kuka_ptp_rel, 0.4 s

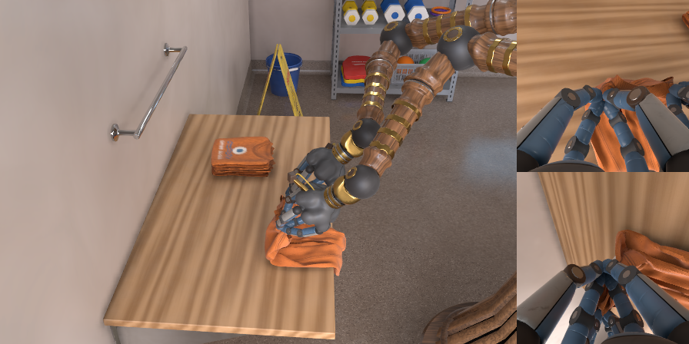R joints 41 70 -115 110 15 -68 -37, 742 -98 135, 70 5 -71, -47 78 -41, 3, tips 0 -9 181, 11 -1 183, -1 13 181, -7 2 182. L joints -60 85 126 105 -19 -56 39, 763 39 136, 66 -26 -71, 32 -76 57, 0, tips 0 12 179, 12 -2 180, -1 -7 180, -13 -1 179. Torso joints 455. Base. Camera 741 1135 1080, 7 -82 -57, -100 -6 -3

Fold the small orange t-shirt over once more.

R: PTP_REL {A1 -0.29, A2 -0.06, A3 0.11, A4 -1.07, A5 0.46, A6 0.79, A7 -0.31}
R: GRIP(0.0)
L: PTP_REL {A1 0.59, A2 -0.21, A3 0.02, A4 -1.16, A5 -0.56, A6 0.58, A7 0.36}
SET_base({forward -45.6, left 1.0, turn_left -0.04})
